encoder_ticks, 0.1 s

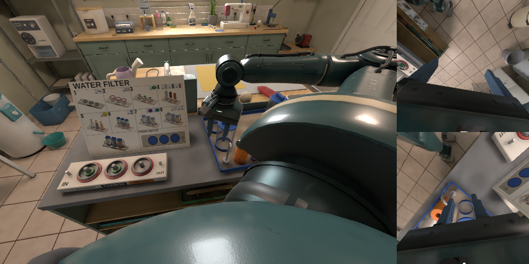R joints 60 95 -61 135 97 -85 109, 281 -339 1044, -3 10 -99, 93 36 1, 40. L joints 141 84 -112 111 -74 115 -150, 330 419 1206, 0 0 -100, 0 100 0, 110. Torso joints 474. Base. Head -45 46. Camera 87 -57 1403, 49 -49 -72, -71 -71 0
2731,3130,1357,3586,3147,1079,3293,40,3655,3009,774,3316,1205,3357,338,110,474,0,0,2048,1537,2568

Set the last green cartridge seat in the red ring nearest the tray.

2723,3277,1330,3588,3195,1135,3189,40,3654,3008,774,3316,1205,3357,338,110,474,0,0,2048,1538,2568
